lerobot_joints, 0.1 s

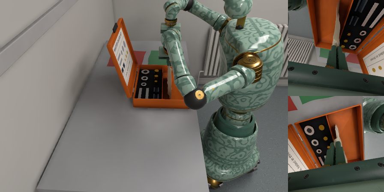R joints 126 29 -88 102 -110 121 -57, 467 -100 256, 1 0 -100, -100 -1 -1, 2. L joints 92 40 -50 112 -117 120 123, 463 114 248, 0 -47 -88, 100 1 0, 2. Torso joints 224. Base. Camera 473 1160 861, 10 -78 -62, -99 -10 -2
{"right_j1.pos": 126.1, "right_j2.pos": 29.0, "right_j3.pos": -88.1, "right_j4.pos": 102.4, "right_j5.pos": -109.6, "right_j6.pos": 121.0, "right_j7.pos": -56.7, "right_grip.pos": 2, "left_j1.pos": 92.0, "left_j2.pos": 40.3, "left_j3.pos": -49.6, "left_j4.pos": 112.3, "left_j5.pos": -117.1, "left_j6.pos": 119.6, "left_j7.pos": 123.1, "left_grip.pos": 2, "t1.pos": 223.9, "forward.pos": 0.0, "left.pos": 0.0, "turn_left.pos": 0.0}

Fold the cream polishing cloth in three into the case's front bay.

{"right_j1.pos": 126.1, "right_j2.pos": 29.0, "right_j3.pos": -88.1, "right_j4.pos": 102.5, "right_j5.pos": -109.6, "right_j6.pos": 120.9, "right_j7.pos": -56.7, "right_grip.pos": 0, "left_j1.pos": 91.9, "left_j2.pos": 40.4, "left_j3.pos": -49.6, "left_j4.pos": 112.4, "left_j5.pos": -117.2, "left_j6.pos": 119.6, "left_j7.pos": 123.1, "left_grip.pos": 0, "t1.pos": 223.9, "forward.pos": 0.0, "left.pos": -0.1, "turn_left.pos": 0.0}
